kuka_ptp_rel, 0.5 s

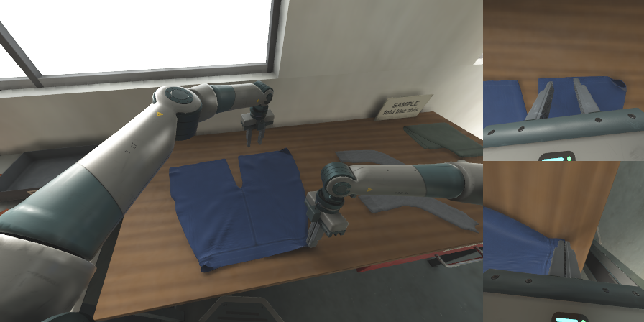R joints 76 51 -100 132 -97 80 157, 360 -221 830, -25 4 -97, -94 -24 24, 2. L joints 90 -6 -111 41 -81 73 68, 787 -34 887, 13 4 -99, 36 -93 1, 45. Torso joints 713. Base. Head 2 46. Camera 137 2 1439, 69 3 -72, 4 -100 0

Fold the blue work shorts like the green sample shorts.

R: PTP_REL {A1 0.13, A2 -8.49, A3 0.21, A4 -2.29, A5 0.47, A6 0.66, A7 2.92}
R: GRIP(0.0)
L: PTP_REL {A1 -0.07, A2 0.01, A3 -0.04, A4 0.04, A5 -0.04, A6 -0.09, A7 0.05}
SET_torso({t1 1.2})
SET_base({forward 4.1, left -29.0, turn_left -3.37})
